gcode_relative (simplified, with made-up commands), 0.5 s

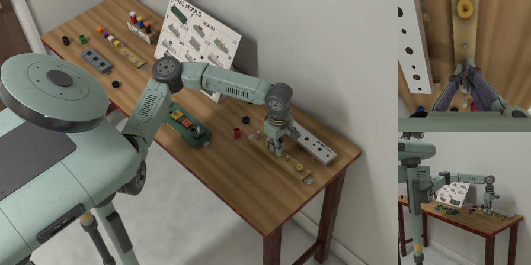R 713 -158 47, 0 0 -100, -100 0 0, 5. Base. Camera -108 -880 1437, 37 53 -76, 75 -66 -9

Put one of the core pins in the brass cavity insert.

G91 G1 X-0.8 Y1.3 Z21.6 A0.0 B0.0 C0.0 S0.0
